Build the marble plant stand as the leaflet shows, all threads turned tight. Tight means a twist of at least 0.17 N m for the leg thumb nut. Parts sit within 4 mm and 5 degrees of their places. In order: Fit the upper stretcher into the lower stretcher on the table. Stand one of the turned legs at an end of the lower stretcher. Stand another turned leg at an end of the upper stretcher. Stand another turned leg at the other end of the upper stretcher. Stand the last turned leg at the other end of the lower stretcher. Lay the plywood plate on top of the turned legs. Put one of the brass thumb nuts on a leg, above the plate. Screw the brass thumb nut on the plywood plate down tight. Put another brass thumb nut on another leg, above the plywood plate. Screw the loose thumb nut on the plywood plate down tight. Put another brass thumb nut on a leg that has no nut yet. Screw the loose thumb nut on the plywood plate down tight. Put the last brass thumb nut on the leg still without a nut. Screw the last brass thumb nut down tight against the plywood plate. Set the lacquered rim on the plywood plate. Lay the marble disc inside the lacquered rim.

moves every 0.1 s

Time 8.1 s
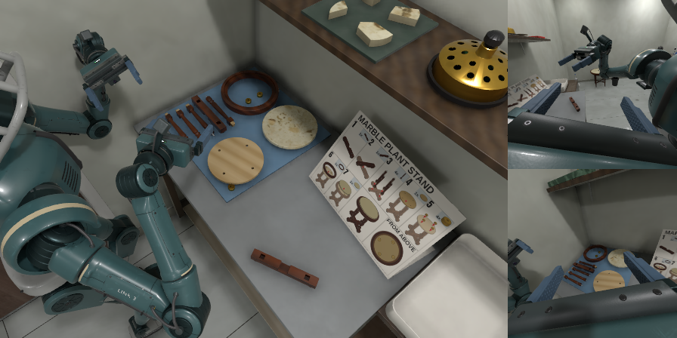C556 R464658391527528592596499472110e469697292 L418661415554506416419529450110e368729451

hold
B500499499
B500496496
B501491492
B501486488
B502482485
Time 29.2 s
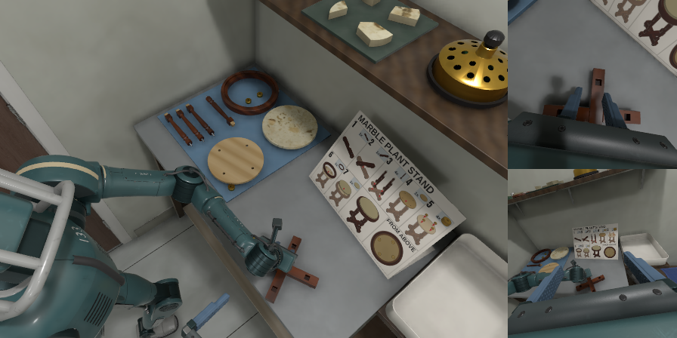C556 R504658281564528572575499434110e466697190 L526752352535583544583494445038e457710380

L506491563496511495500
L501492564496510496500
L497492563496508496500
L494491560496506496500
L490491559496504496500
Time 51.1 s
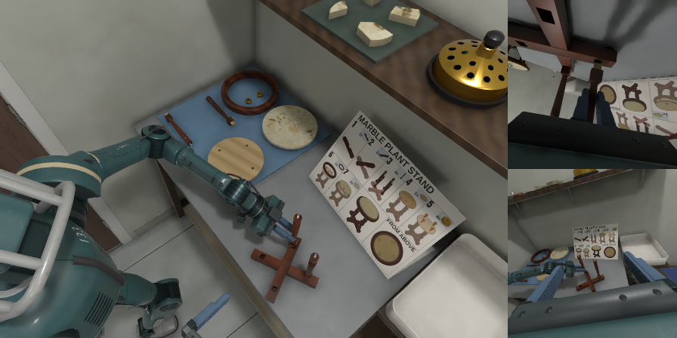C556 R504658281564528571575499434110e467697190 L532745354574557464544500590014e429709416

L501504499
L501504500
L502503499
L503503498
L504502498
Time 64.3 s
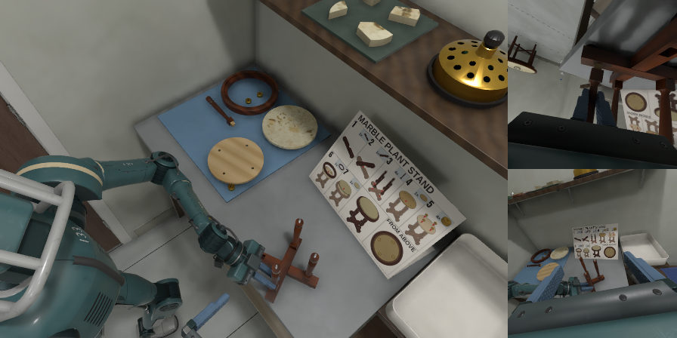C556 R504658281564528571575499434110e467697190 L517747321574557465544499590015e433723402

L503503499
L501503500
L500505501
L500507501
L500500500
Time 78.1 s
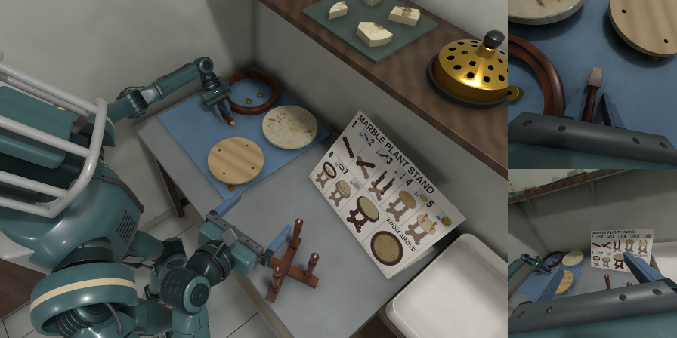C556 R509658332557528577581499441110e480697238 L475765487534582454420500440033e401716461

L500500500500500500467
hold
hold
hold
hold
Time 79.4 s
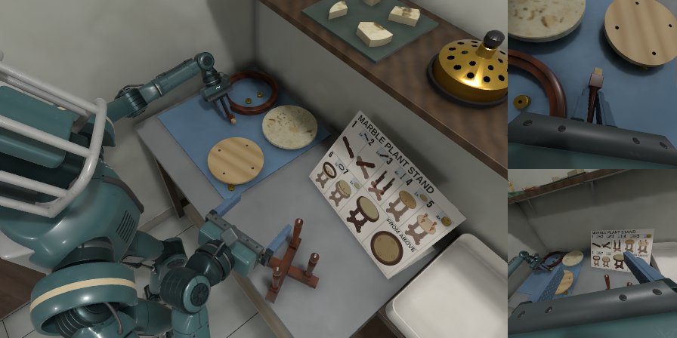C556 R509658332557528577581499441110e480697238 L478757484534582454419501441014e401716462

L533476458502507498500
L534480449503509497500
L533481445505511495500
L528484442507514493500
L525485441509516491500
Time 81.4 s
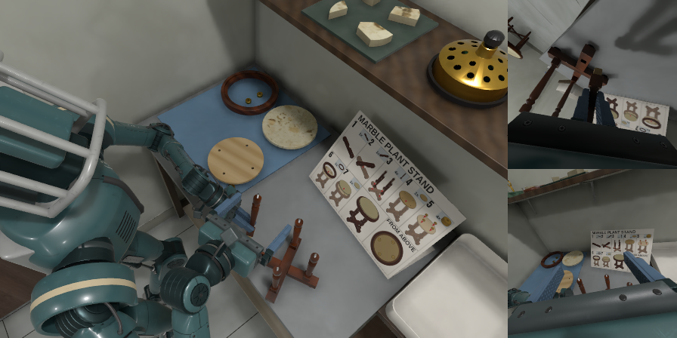C556 R509658332557528577581499441110e480697238 L502741357571561466530517594014e425731436

L515511462514515487500e522498480
L514512478507508493500
L510510491
L506506499
hold
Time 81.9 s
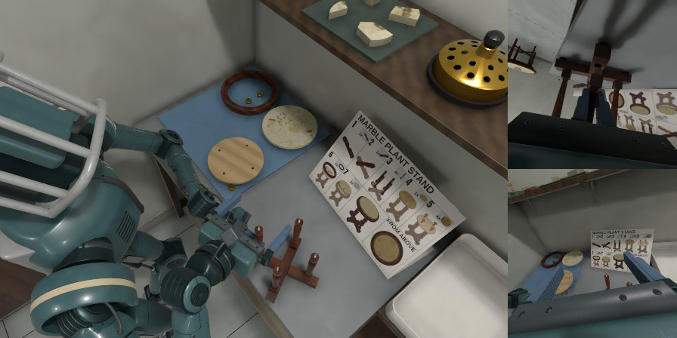C556 R509658332557528577581499441110e480697238 L507746346574557464544500590014e431731430

hold
hold
L500500500
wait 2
L500501500
L501502499
L502504499
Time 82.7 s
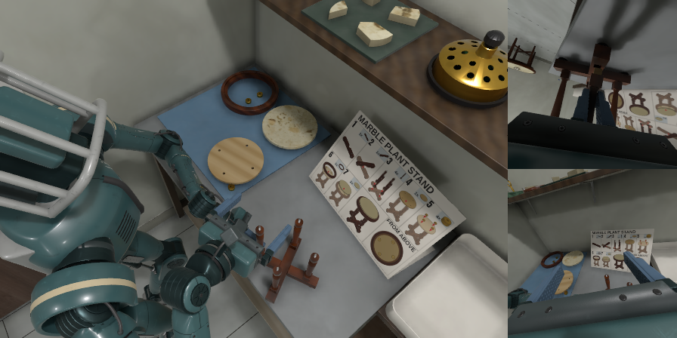C556 R509658332557528577581499441110e480697238 L508746346574557464544500590014e431731430

L502504498
L502504498
L502503498
L503503499
L503502499
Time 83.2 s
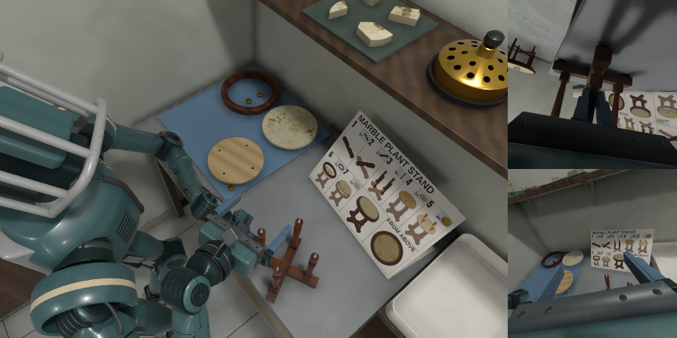C556 R509658332557528577581499441110e480697238 L509748345574557464544500590014e432732429

L503502499
L501503500
L500505500
L500507501500499500500
L501497500500500500500
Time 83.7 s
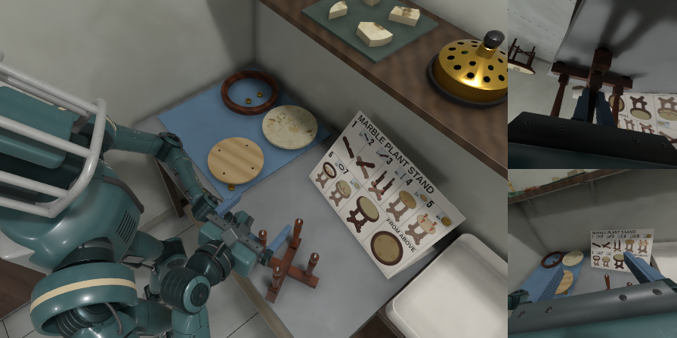C556 R509658332557528577581499441110e480697238 L510750344574557464544500590014e431732428

hold
hold
hold
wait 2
L499498500500499499500
L499496500
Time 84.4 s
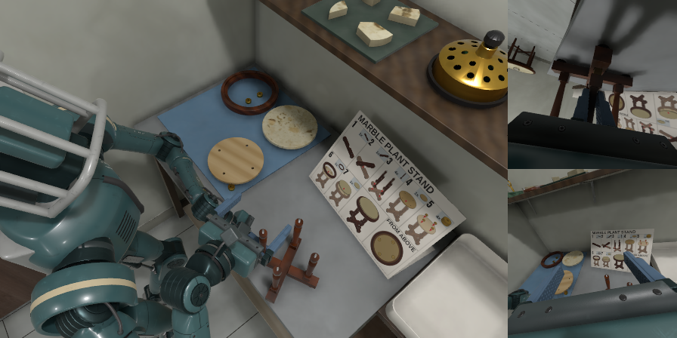C556 R509658332557528577581499441110e480697238 L510749345574557464544500590014e432732428

L499494500
L499495501
L499497501
hold
L500499500
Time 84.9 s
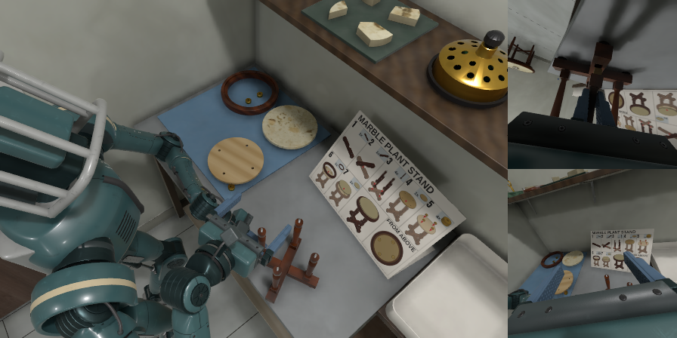C556 R509658332557528577581499441110e480697238 L509747345574556464543500590014e432732428

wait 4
L500501500
L500502500
L500503500
L499504500499500500500
L500504500
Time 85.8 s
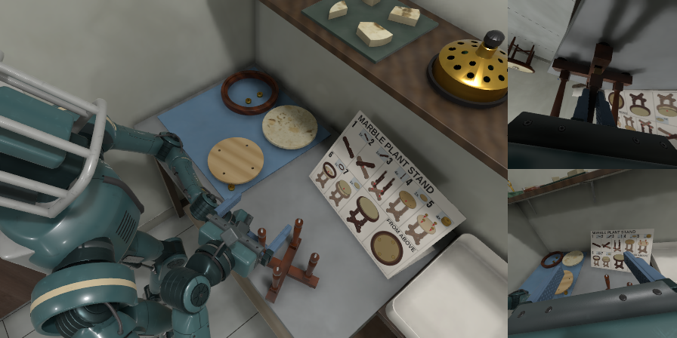C556 R509658332557528577581499441110e480697238 L509748345574556464543500590014e431732428

L502503499
L503502498
L503502498
L502503499
L501504500
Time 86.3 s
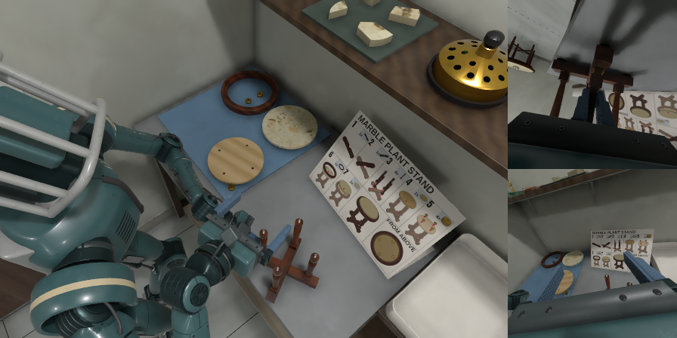C556 R509658332557528577581499441110e480697238 L510748344574556464543500590014e431732428

L500500500
hold
hold
hold
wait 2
L500498500
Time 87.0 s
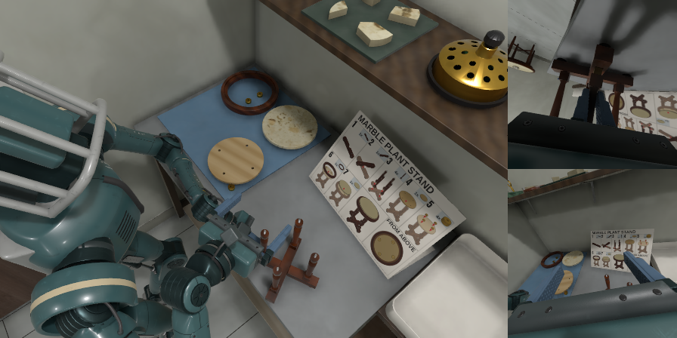C556 R509658332557528577581499441110e480697238 L510748344574556464543500590014e431732428

L500496501
L499494501
L499495501
L499496500
hold
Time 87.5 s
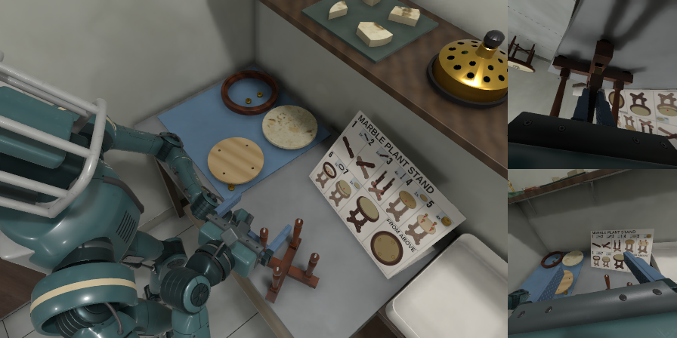C556 R509658332557528577581499441110e480697238 L510746344574556464543500590014e432732428

hold
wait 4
L500501500500500499500
L498502501499500498500
L497503502498500496500
L497503502498500496500
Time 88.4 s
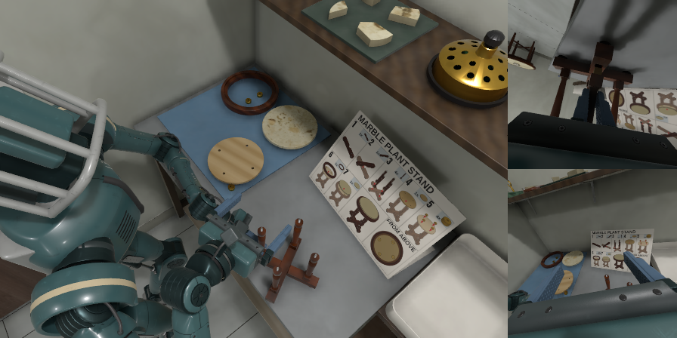C556 R509658332557528577581499441110e480697238 L509747345577553463543500590014e430733429

L498503501499500497500
L501502500
L503502499
L504502498
L502503499
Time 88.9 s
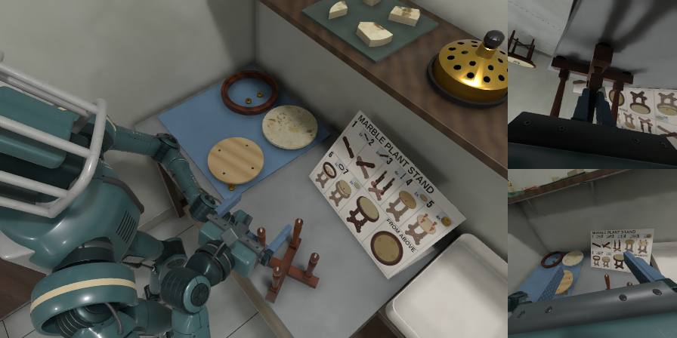C556 R509658332557528577581499441110e480697238 L510748345577551463543500590014e428734428

L500503500
L499505501
L499507501
L500500500500500500500
hold
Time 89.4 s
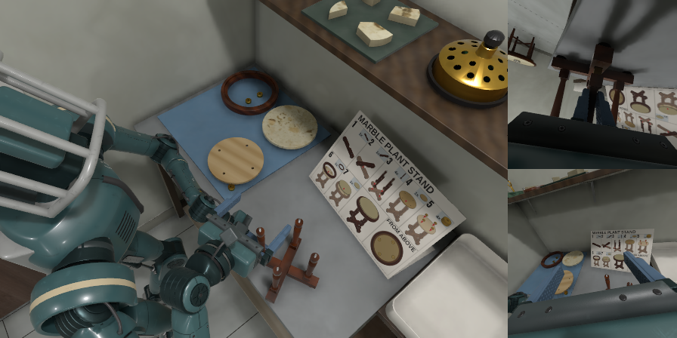C556 R509658332557528577581499441110e480697238 L510748345578549462543500590014e427735428

hold
hold
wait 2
L500498500501500501500
L499496501
L499494501
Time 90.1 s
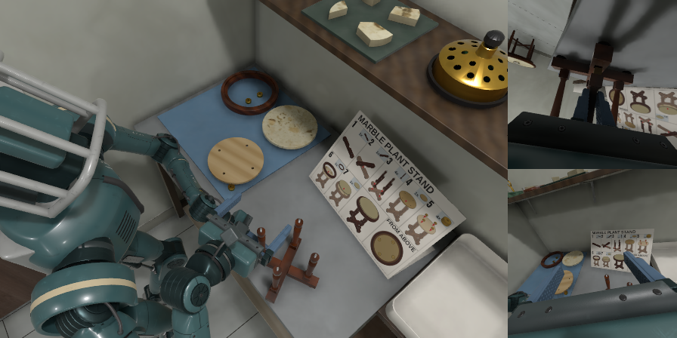C556 R509658332557528577581499441110e480697238 L510748345578551463543500590014e429734428

L499495501
L499496500
hold
hold
hold
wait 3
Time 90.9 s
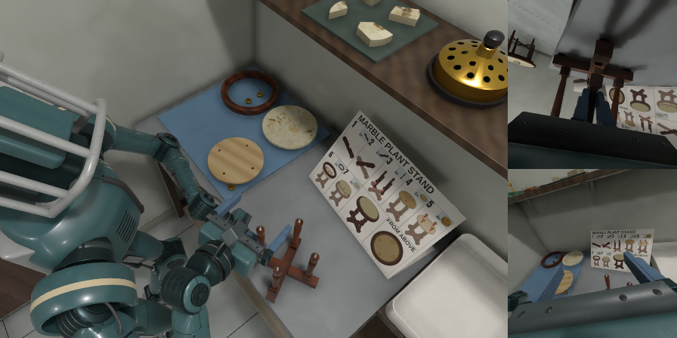C556 R509658332557528577581499441110e480697238 L509746345577551463543500590014e429734429

L501501500499500499500
L501503500
L501505500499500499500
L501506499
L501505499500500499500
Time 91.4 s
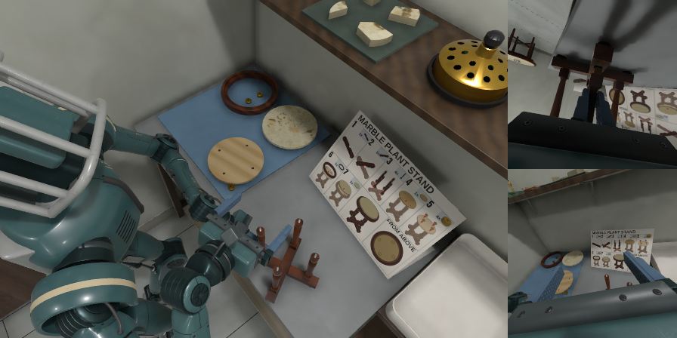C556 R509658332557528577581499441110e480697238 L510748345578549462543500590014e427735428

L502503498
L503503498
L504504499
L500500500500500500500
hold
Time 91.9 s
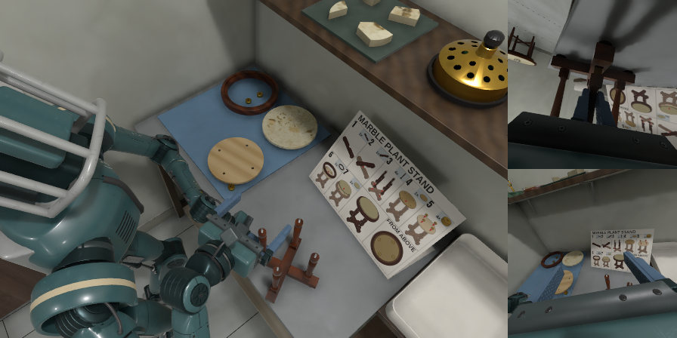C556 R509658332557528577581499441110e480697238 L510748344579548462544500590014e428735428

hold
hold
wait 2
L499499502501500503500
L498499502502500505500
L499498502502500504500
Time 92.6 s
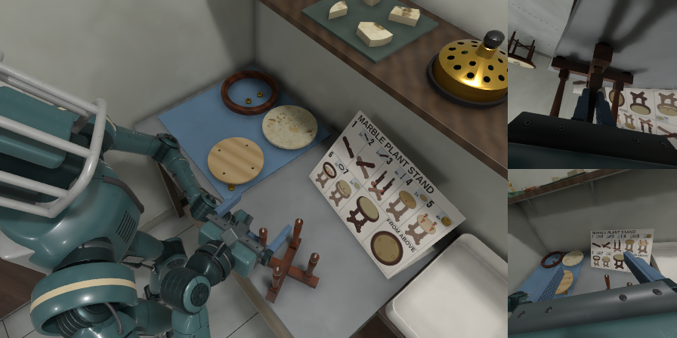C556 R509658332557528577581499441110e480697238 L510748345576553463544500590014e429734428

L499499500
hold
hold
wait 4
L500501500
L500502500
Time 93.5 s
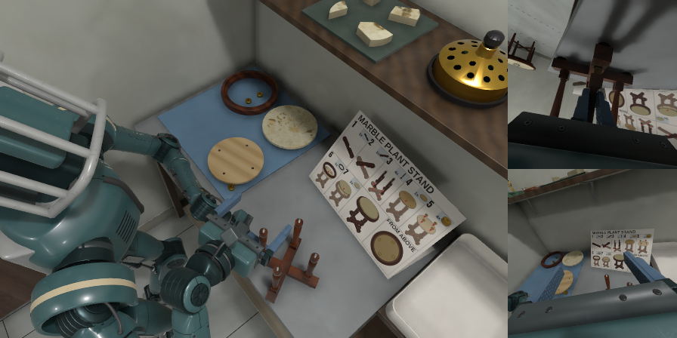C556 R509658332557528577581499441110e480697238 L510748345576553463544500590014e429734428

L500504500
L500505500
L500507500
L499508500
L499506500
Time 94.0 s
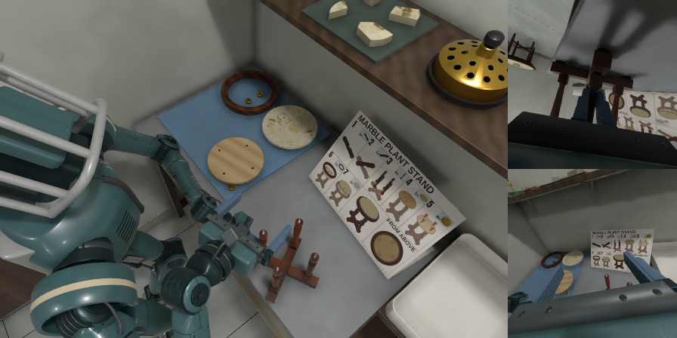C556 R509658332557528577581499441110e480697238 L510751344576553463544500590014e428734428

L499505501
L500506501
L500506500
L500500500500500500500
hold
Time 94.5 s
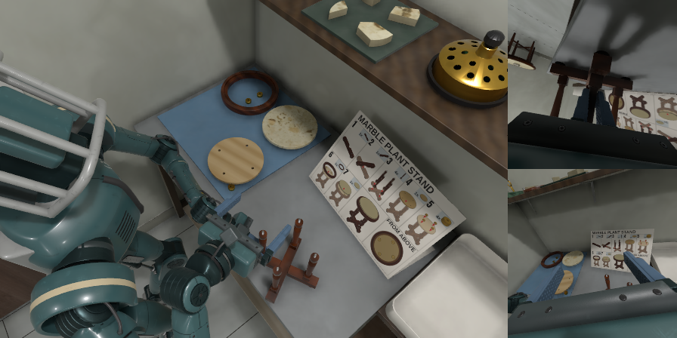C556 R509658332557528577581499441110e480697238 L510752345576552463544500590014e427735428

hold
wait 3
L500500500500500501524
hold
hold
hold
